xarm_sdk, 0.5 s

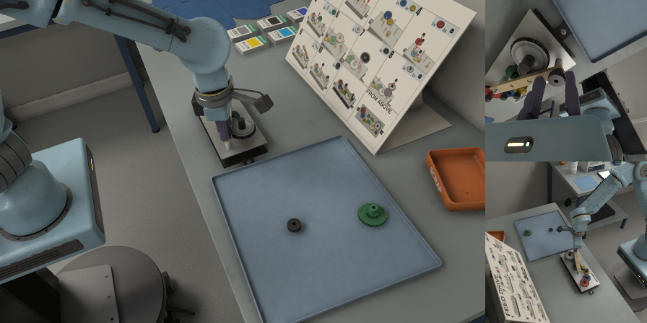R 504 -127 88, 2 0 -100, -45 -89 -1, 33. Base. Camera 396 -674 589, 16 67 -73, 92 -36 -12
arm.set_servo_cartesian([503.9, -127.3, 88.2, -179.6, -1.0, -27.1])
arm.set_gripper_position(395)
base.move(0.0, 0.0, 0.0)

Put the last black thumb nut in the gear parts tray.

arm.set_servo_cartesian([500.0, -124.6, 88.2, -179.7, -0.5, -46.0])
base.move(-0.1, 0.0, 0.0)
